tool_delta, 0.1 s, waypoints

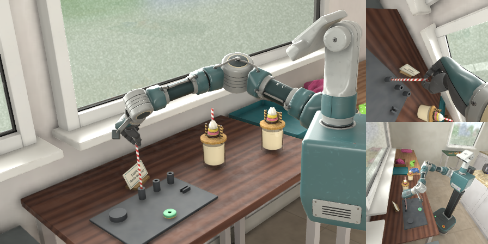R -192 593 1339, 26 88 39, -77 -5 63, 0, tips 15 36 124, 16 56 125, 6 43 73, -10 40 65, -21 39 58. Base. Camera 816, -2 37 93, 100 6 0

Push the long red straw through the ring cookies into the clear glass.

R486502475499500501501t500502500i501499500m500500499r500500501l500500500 B499499500
